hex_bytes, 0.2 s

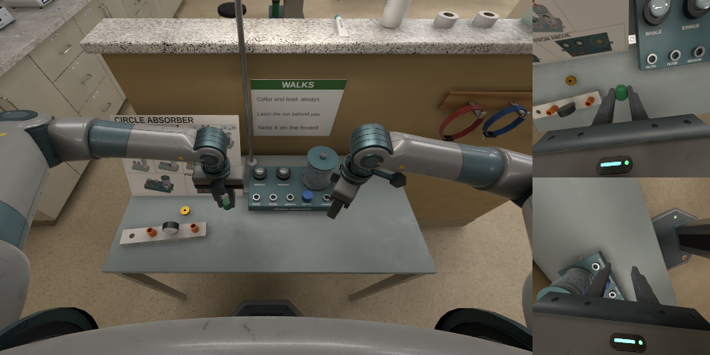R 203 587 304, 0 100 1, -55 1 -83, 48. L -125 631 341, -1 100 0, 100 1 0, 28. Base. Head 0 55. Camera 750, 0 82 57, 100 0 0

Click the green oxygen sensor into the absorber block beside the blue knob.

8DC92E8D37F77FE405A02881A4C82F800800800DB8800800800800800
